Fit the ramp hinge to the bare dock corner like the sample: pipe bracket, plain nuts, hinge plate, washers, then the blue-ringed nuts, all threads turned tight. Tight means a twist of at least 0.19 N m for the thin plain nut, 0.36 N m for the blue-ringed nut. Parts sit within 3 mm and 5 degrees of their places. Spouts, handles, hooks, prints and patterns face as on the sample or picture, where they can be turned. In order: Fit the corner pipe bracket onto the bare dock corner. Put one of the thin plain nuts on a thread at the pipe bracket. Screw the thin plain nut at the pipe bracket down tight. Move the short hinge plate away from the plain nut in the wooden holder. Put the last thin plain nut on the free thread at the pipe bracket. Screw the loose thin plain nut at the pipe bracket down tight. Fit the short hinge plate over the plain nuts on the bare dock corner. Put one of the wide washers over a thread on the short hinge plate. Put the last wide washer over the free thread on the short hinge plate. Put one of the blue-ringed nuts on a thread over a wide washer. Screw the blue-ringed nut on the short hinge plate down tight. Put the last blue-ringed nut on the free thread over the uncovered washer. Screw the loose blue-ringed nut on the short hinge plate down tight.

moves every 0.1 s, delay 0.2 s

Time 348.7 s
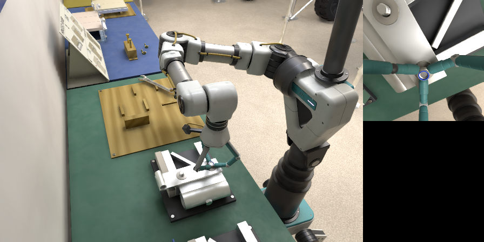C541 R525667380500600500580500561014t500487667i512507667m488507667e495599463

R502499500500575501500
R502499500500574501500
R502498500500570500500e502490503
R502498500500550500500
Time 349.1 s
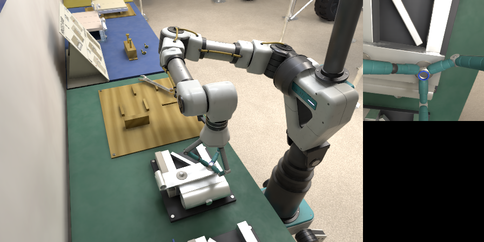C541 R525667380500600500597500475014t500487667i512507667m488507667e496596463

hold
hold
hold
hold
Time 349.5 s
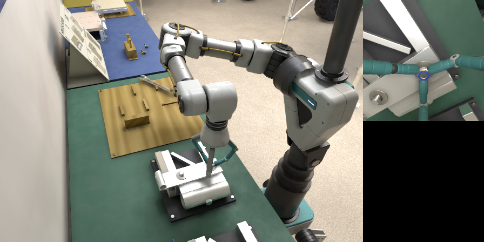C541 R525667380500600501570500428014t500487667i511507667m488507667e496593464

R502498499500497500500t500505497i494497496m507496496
R502498499500492500500t500502499i498499499m502499499
R502498499500476500500t500499500i501500500m499500500
R502498499499459501500t500499500i501501500m499501500
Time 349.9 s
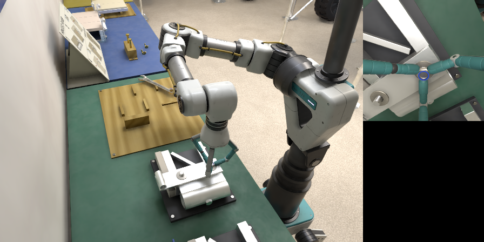C541 R525667380501600501572500431015t500487667i511507667m487507667e496594464

R501499499499443501500t500498500i502501500m499501500
R501499499500433500500i502501500m499502500
R501500499501428500500t500497499i503501500m498502500e498510500
R501499499500426500500
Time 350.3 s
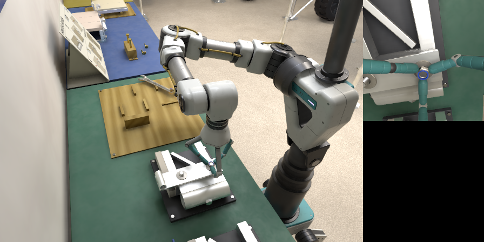C541 R525667380500600500599500483020t500484667i514509667m485508667e495597464

R501499500500426501500
R501499500500426500500t500499501
R501499499500426500500i501500500
R502499499500425500500
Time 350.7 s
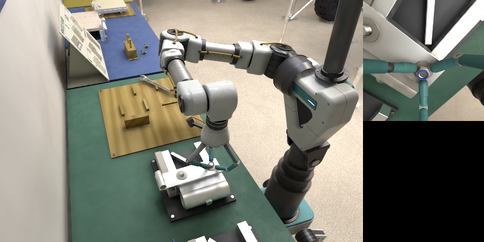C541 R525667380500600500575500566024t500481667i516509667m484509667e495600463

R502499499500425500500e499508501
R501499499500425501500
R501499500500426501500
R501500500500426500500
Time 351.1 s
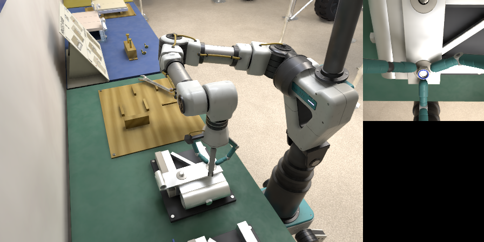C541 R525667380500600500495500600025t500481667i516509667m484509667e494603463

R501499500500426500500
R501499499500426500500
R501499499500425500500
R501499499500425500500e500505501
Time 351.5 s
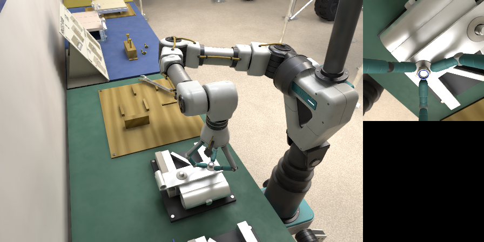C541 R525667380500600500419500559025t500481667i516509667m484509667e494606462

R501499499500425500500
R501499500500426500500
R502499500501426500500
R501499500501426500500
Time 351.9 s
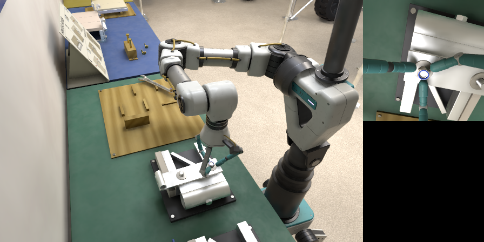C541 R525667380500600500404500473025t500481667i516509667m484509667e494608462

R502499499500425500500
R501499499500430500500
R501500499500450500500
hold
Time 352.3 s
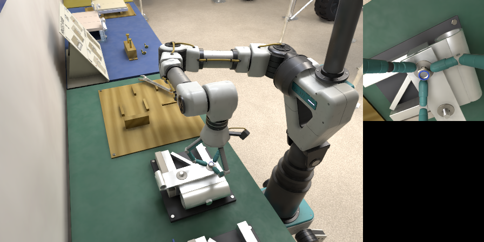C541 R525667380500600500460500409025t500481667i516509667m484509667e494611461

hold
hold
hold
R501498500500503501500t500503500i498499500m502499500
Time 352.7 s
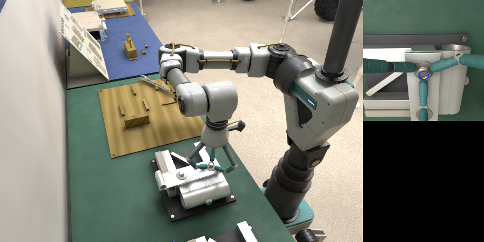C541 R525667380500600500481500402025t500481667i516509667m484509667e494611461

R501498500500508501500t500505500i496498500m504498500
R501499500500524500500t500505500m504498500e500496504
R502499499500541500500t500505500i496498500m504498500
R501499499500557500500t500505500i500500501m500499500
R501499499500567500500t500502498i497499498m503497498
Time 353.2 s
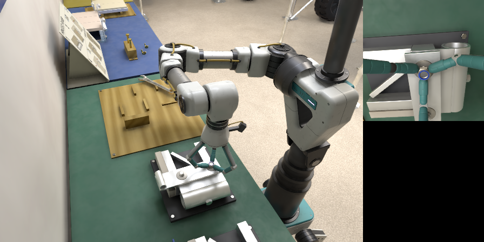C541 R525667380500600500465500406017t500486668i513507667m487508668e494610461

R501500499500572500500t500505496i493497496m507495496
R501500499500574500500t500507494i490495494m510494494
R501499499500574500500
R501498499500575501500t500507496m508495495e500492505
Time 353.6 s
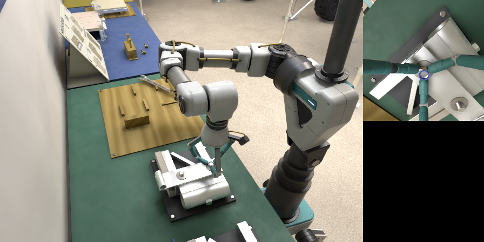C541 R525667380500600500409500459015t500487667i513507667m488507667e494608462

R501498500500575500500
R501498500500575500500
R501499500500574500500
R501499500500574501500
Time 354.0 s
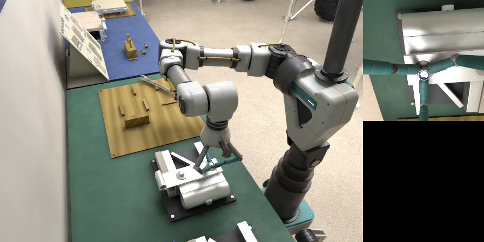C541 R525667380500600500411500546014t500487666i512506666m489507667e494606462

R501498500500575501500e501491504
R501498500500575500500
R501498500500575500500
R502499500500574500500
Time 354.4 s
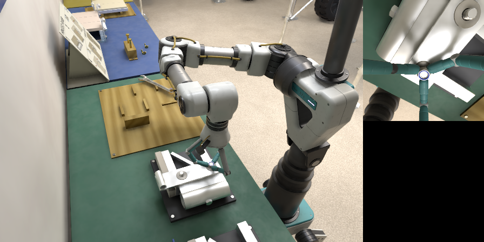C541 R525667380500600500480500598014t500487666i512506666m488507667e494603462

R502498500500574501500
R502498500500574501500e501490504
R502498500499575501500
R502498500499575500500
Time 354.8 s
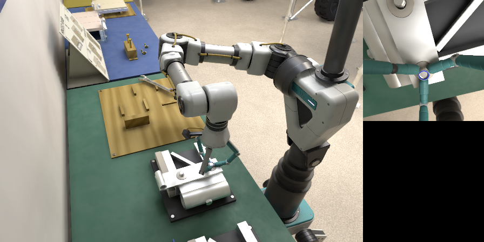C541 R525667380500600501564500577014t500487667i512506666m488507667e495600463

R502498500500575500500
R502498500500574500500e502489503
R502498500500574500500
R502498500500570501500
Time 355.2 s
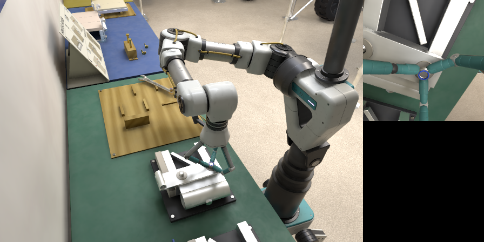C541 R525667380500600500600500497014t500487667i512506666m488507667e495597463

R502498500500550500500
R502498499500526500500
hold
hold
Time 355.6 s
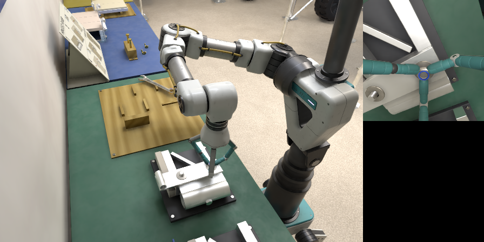C541 R525667380500600500572500430014t500487666i512507666m488507667e496594464

Rm508494495
Rt500505498i493497497m506495497
R502498499500497500500t500502499i498499499m502499499
R502498499500491500500t500499500i501500500m500501500
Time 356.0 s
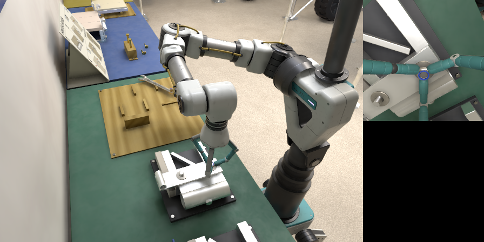C541 R525667380500600500569500428014t500487667i512507666m488507667e496594464

R502498499500476500500i501501500m499501500
R501498499500459501500t500499499i502501499m499501499
R501499499500443501500t500498499m498502499
R501499500500433501500t500497499i503501500m498502500
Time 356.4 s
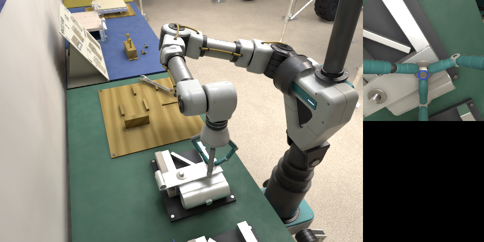C541 R525667380501600500581499441018t500485667i513507667m486508667e496595464

R502500500500428500500e498511502
R501499499500426500500
R501500499501426500500
R501499499500426500500t500499501i500501501m499500500
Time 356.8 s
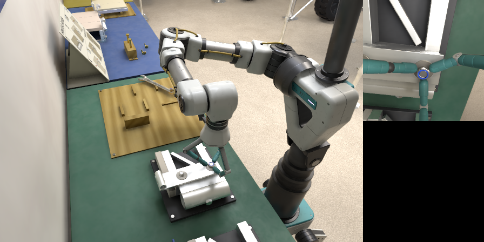C541 R525667380500600500599500516023t500482666i516508667m484510667e495599463

R501499499500426500500
R501499500500425500500e499508502
R501499500500425501500i501500500
R501499499500425501500
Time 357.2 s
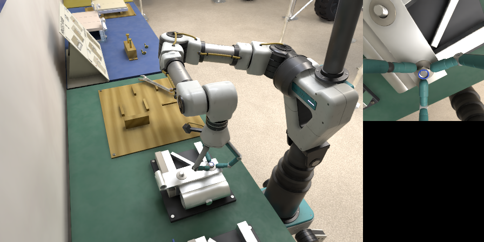C541 R525667380501600500550500587025t500481667i516509667m484510667e494602463

R502499499500426500500
R502499499500426500500
R501499499500426500500
R501499500500425500500
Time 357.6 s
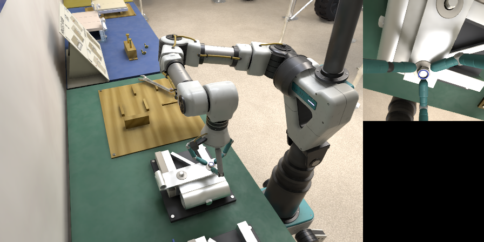C541 R525667380500600500463500593025t500481667i517509667m484510667e494605462

R501499500500425500500e500506502
R501499499500426500500
R501499500500426500500
R501499500500426500500
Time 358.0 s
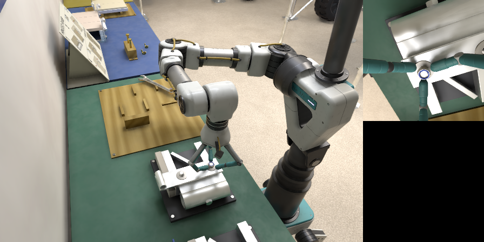C541 R525667380500600500404500529025t500481667i517509667m484510667e494607462

R501499500500425500500
R501499499500425500500
R502499499500426500500
R501499499501430501500e500503499
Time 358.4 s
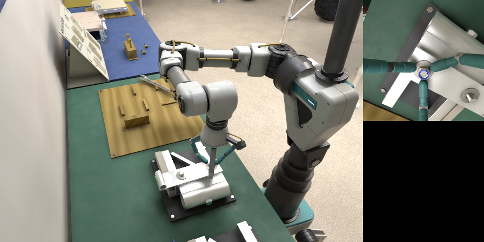C541 R525667380500600500418500443026t500481667i517509667m484510667e494610462

R501499499500451501500
R501499499500474501500
hold
hold
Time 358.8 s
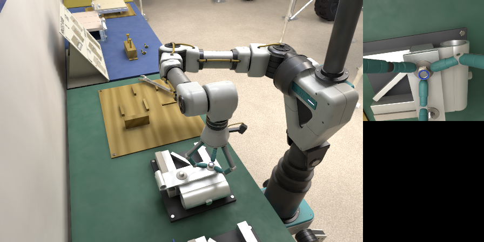C541 R525667380500600500478500403025t500481667i517509667m484510667e494611461

hold
R502499500501503500500t500502500i497499500m502499500
R502499500500509500500t500504500i496498500m504498500
R501499500500524500500t500504500i496498500
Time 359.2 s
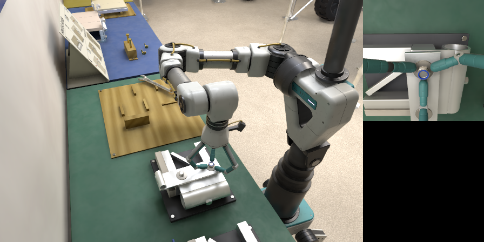C541 R525667380500600500481500402025t500481667i517509667m484510667e494610461

R501499499500541500500t500504500i496498500m504498500
R501499499500557500500t500504500i496498500m499500500
R501500499500567500500t500501499i498500499m501498499e500495503
R501500500500572500500t500503498i495498497m505496497
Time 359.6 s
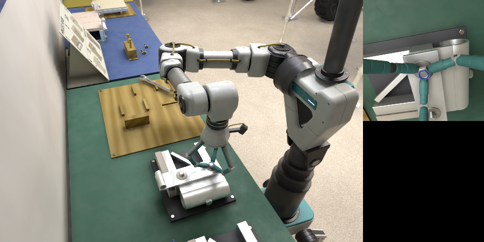C541 R525667380500600500450500413017t500486667i513507668m487509668e494610461

R501499500500574500500t500506496i492496495m509494495
R501499500500574500500t500507496i490495494m509494495
R502499500500575500500
R502498500500575500500
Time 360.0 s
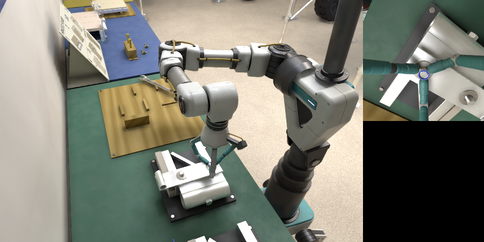C541 R525667380500600500402500480015t500487666i512506667m488508667e494608462

R502498500500575501500e501491503
R501498500500574501500
R502498500500574501500
R502498500499574500500
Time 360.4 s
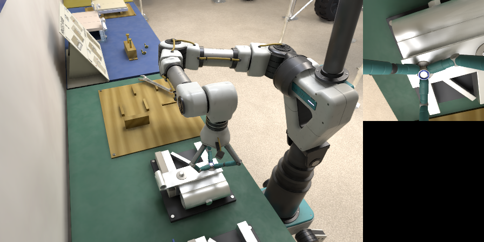C541 R525667380500600501424500565014t500487666i512506667m489507667e494605462

R502498500499575500500
R502498500500575501500e501490503
R502498500500575501500
R502498500500574500500
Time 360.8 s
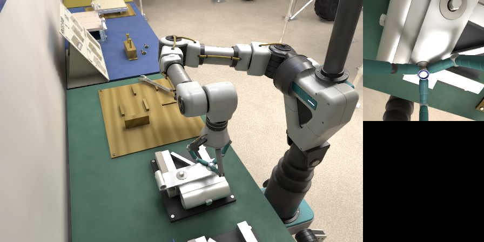C541 R525667380500600500503500600014t500487666i512506667m489507667e494603463

R502498500500574500500
R502498500500574500500
R502498500500575501500
R502498500500575501500e502488503
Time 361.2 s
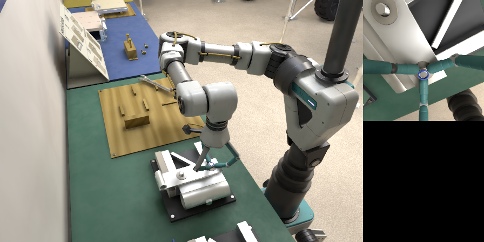C541 R525667380500600500580499560014t500486666i512506667m488507667e495600463

R502497499500575501500
R502497499500574500500
R502497499500570500500
R502497500499549500500
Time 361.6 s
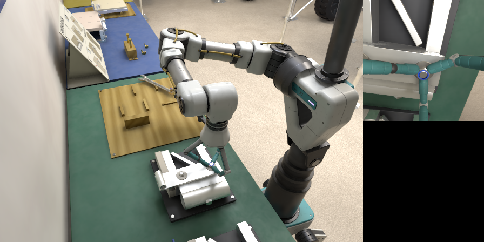C541 R525667380500600501597500475014t500486666i511506667m488507667e496596463

R502497500500526500500
hold
hold
hold
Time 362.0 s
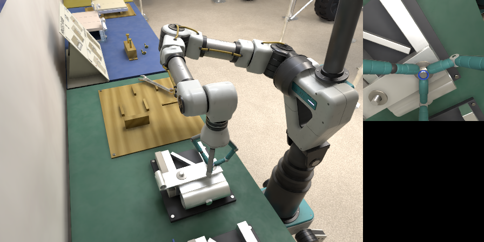C541 R525667380500600500570500428014t500487666i511506667m488507667e496595464

R502497499500497501500t500505497i494497496m507496496
R502497499500491501500t500502499i498499499m502499499
R502497499500475501500t500499500i501500500m499500500
R502498499500459500500t500499500i501501500m499501500
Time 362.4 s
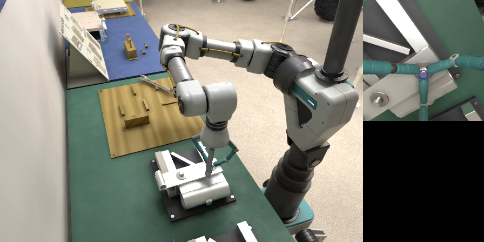C541 R525667380500600501570500429015t500486666i511506667m488507667e496594463

R501499499500443500500t500498500i502501500m499501500e498509503
R501500499500433500500t500498500i502501500m498502500
R501499499500428500500t500497500i502501500
R501499500500426500500t500498499
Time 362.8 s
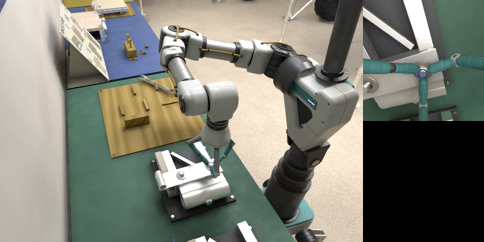C541 R525667380500600500596500472019t500484667i513508668m486508668e495597463

R501499500500426500500
R501499499500426500500t500500501i502501500m499500500e499509501
R501499499500425500500t500500501
R502499499500425501500
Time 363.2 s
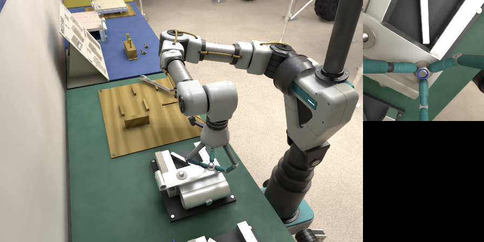C541 R525667380500600500582500557023t500481666i515508668m484509668e495601463

R501499499500425501500
R501499500500426500500
R501499500501426500500
R501499499500426500500
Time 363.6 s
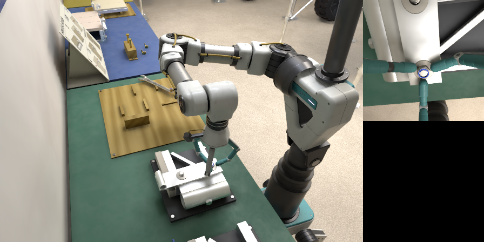C541 R525667380500600500506500600025t500481667i516509668m484509668e494604462

R501499499500425500500e499506501
R501500500500425500500
R501499500500426500500
R501499499500426500500
